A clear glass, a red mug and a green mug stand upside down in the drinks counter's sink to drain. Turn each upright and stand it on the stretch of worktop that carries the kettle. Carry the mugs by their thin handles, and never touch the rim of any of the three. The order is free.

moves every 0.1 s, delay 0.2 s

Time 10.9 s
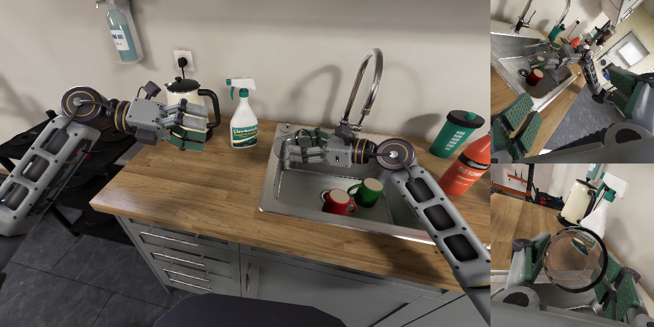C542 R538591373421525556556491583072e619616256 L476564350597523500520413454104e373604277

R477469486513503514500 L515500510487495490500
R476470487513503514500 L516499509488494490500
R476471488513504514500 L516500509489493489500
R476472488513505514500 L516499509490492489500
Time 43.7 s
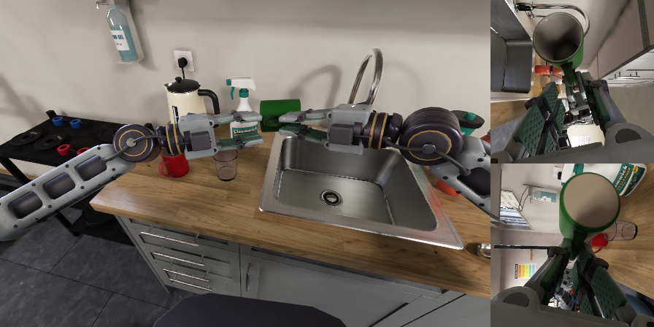C542 R524561349419523554509596472014e640584256 L503560349597498524491404528036e367590281

L507498500
hold
hold
hold
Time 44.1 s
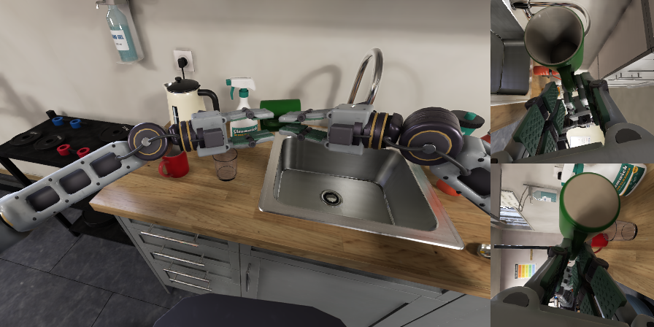C542 R524561349419523554509596472014e640584256 L509560350597498525492404528036e370590286

L500498499500500499464
hold
hold
hold
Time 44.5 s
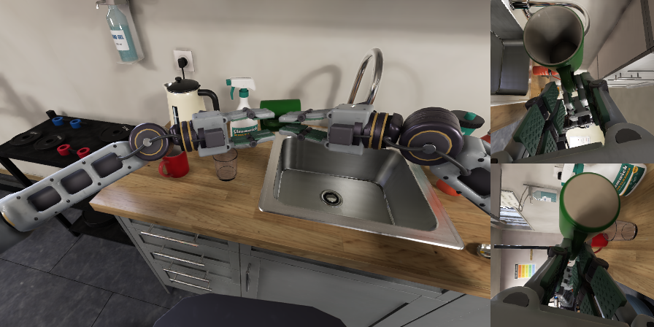C542 R524561349419523554509596472014e640584256 L509560350597498525491404528031e370590286

hold
hold
hold
hold
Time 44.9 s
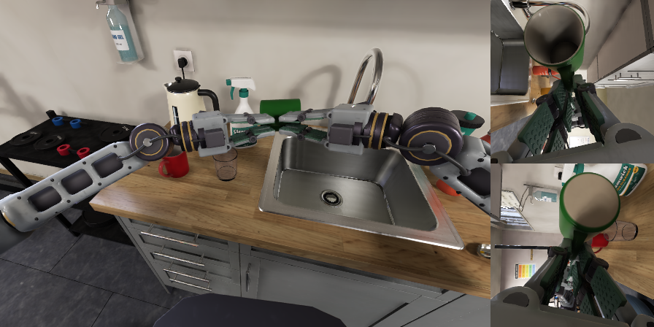C542 R524560349419523554508596472014e640584256 L509560350597498525491404528014e370590286

R500499498500500500522
R501499498
hold
R501499498
R503498497
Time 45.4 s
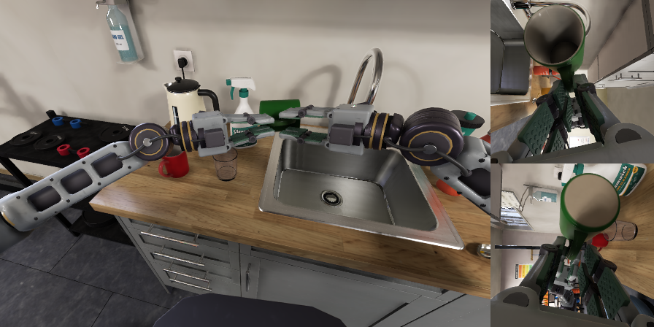C542 R524561349419523554508596472037e641584255 L509560350597499525491404528014e370590286

R505497495 L500498498501500500500
R511496493 L499499497501500501500
R518496492 L498500497500500503500
R524496491 L497501496500500506500
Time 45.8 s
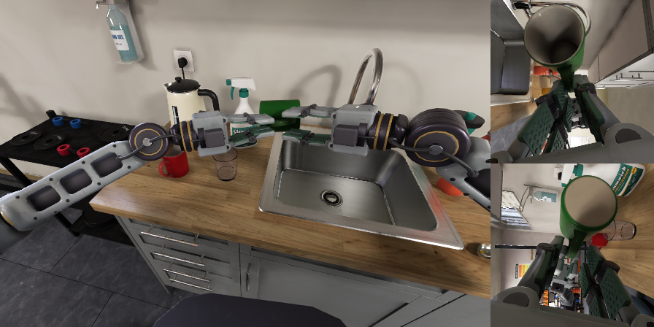C542 R526560348419523554508596472036e641583253 L508560350597499525492404528014e370589286

R530496490500500500500 L495504495499501509500
R534497492 L493506493499501513500
R534498494 L491508493499501516500
R530499496 L489509493498501517500
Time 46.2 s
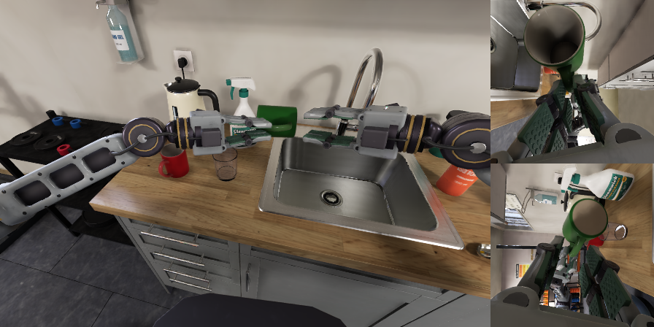C542 R538559344419523554508596472036e647578243 L506563349596512524504405531014e368584286

R524499496 L488511493498501517500
R517499497 L488511493499501517500
R510499498 L488511492499501518500
R504499498 L488510492500501518500
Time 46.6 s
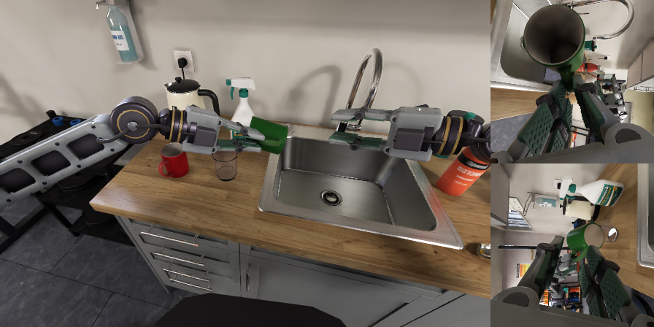C542 R550559343419523554508596472036e650570231 L502568346590538522529411534014e365576287

L488510492500501517500
R500498498 L488512491501501517500
L487512491501501518500
L487512491502501518500
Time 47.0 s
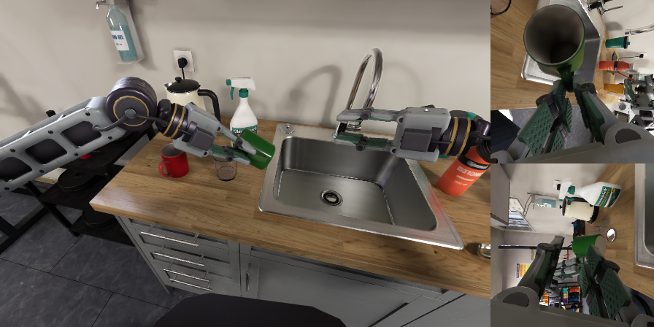C542 R552559343419523554508596472036e650568228 L496574343576562520553423535014e366571290

L487512491502501518500
L487513491502500518500
L487513492503500518500
L488513492504500518500
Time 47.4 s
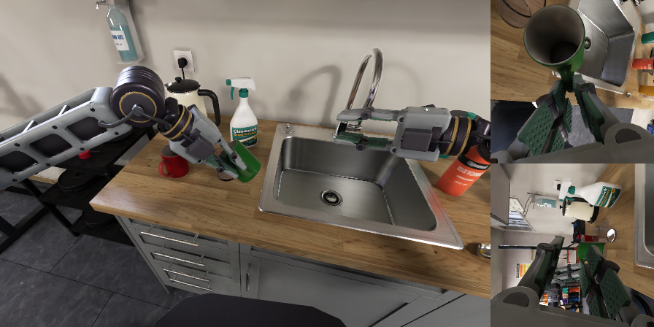C542 R552559343419523554508596472036e650568228 L491580339556581521573441534014e369568295

L488513493504500518500
L488513494504500517500
L488514495504499517500
L488514495505499518500
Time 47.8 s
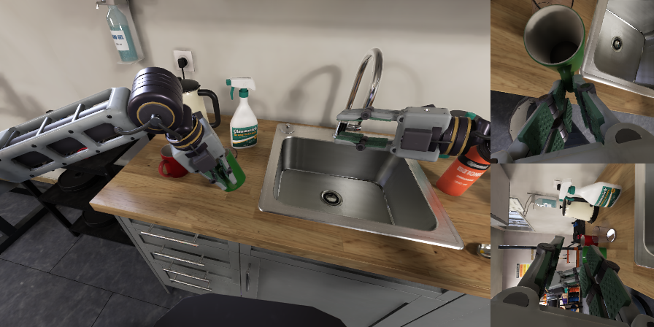C542 R552559343419523554508596472036e650568228 L485587337531592525587462532014e374565300

L488514496505499518500
L489514498505499517500
L490514498505499515500
L492515498505500512500
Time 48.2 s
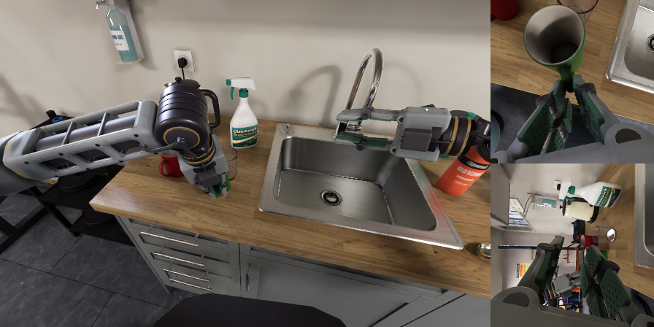C542 R552559343419523554508596472036e650568228 L480594336505595531593484533014e380564306

L494516498504500509500e507494506
Re500500502 L495514498502500506500e505491504
L497511499501500503500e503493502
L498507499
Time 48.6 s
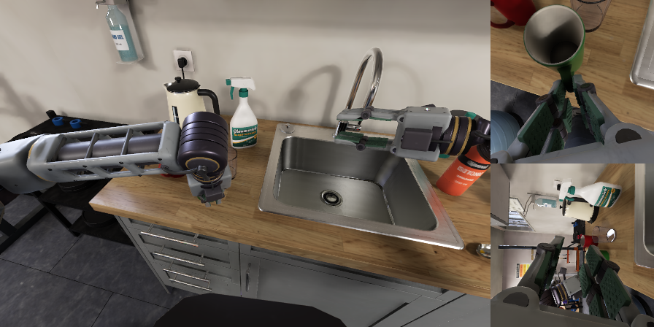C542 R552559343419523554508596472036e650568228 L477601336488592536594499533014e384563310

L499504499
hold
hold
L499498499
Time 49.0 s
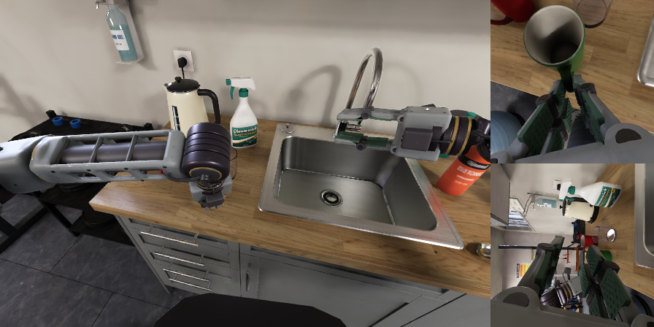C542 R552559343419523554508596472036e651567228 L477605336487592536594500533014e384562310

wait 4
L499497499
hold
hold
hold
L499499499
L499501499
L499503498
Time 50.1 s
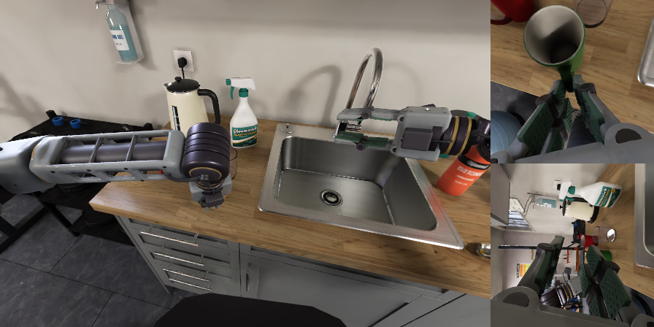C542 R552559343419523554508596472036e651567228 L477605336487592536594500533014e384562310

L499504498
L499504499
L499504499
L499499499500500500500
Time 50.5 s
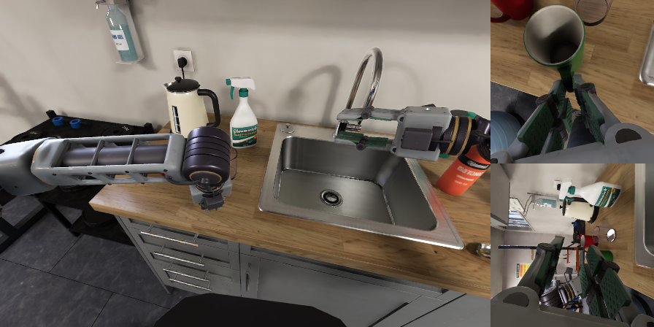C542 R552559343419523554508596472036e651567228 L476607336487592537594500533014e384563310

L499499499499500500500
hold
hold
hold
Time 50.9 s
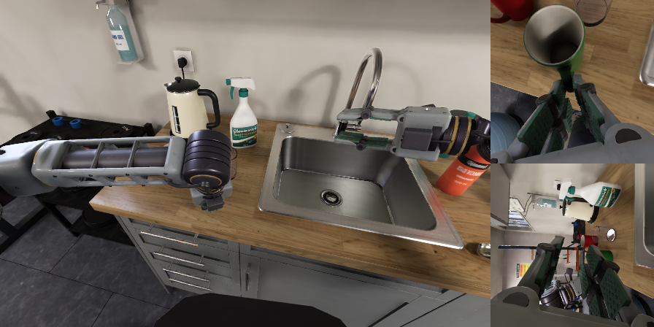C542 R552559343419523554508596472036e650567228 L477607336487592538594500533014e384563310

L499499499
L499499499500500500528
hold
L499498499499500501500
hold
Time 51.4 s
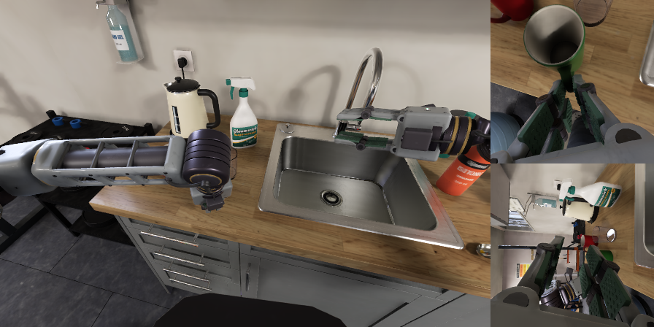C542 R552559343419523554508596472036e650567228 L477607336487592538594500533016e384563310

L500497498
L500495497
L500492497
L501486495
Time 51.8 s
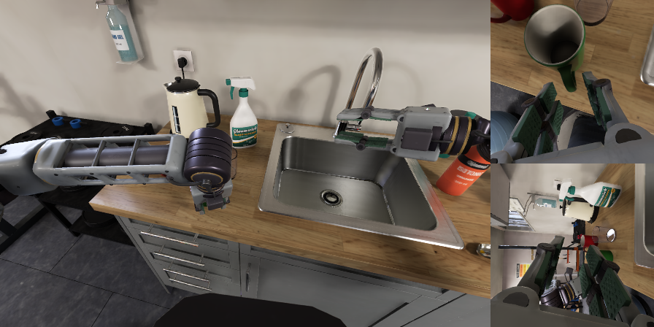C542 R552559343419523554508596472036e650567228 L477607335486592537594501533042e385563310

L502480492e502487503
Re499504503 L502471489e503473504
L503463488e504462503
L503458487e505466502
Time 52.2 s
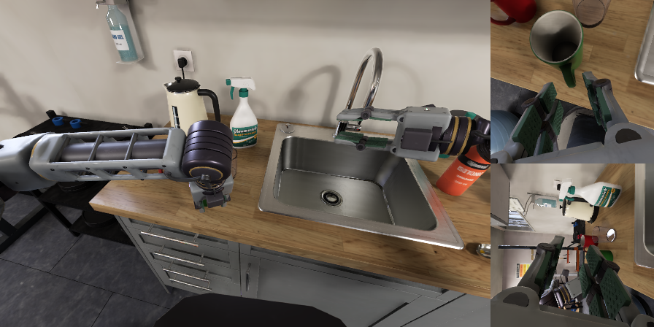C542 R552559343419523554508596472036e651567228 L477602333487592537594501533042e386560311

L503453488e507472502
L503458489e506472500
L502465491e504467496
L501474494500499500500e503471495
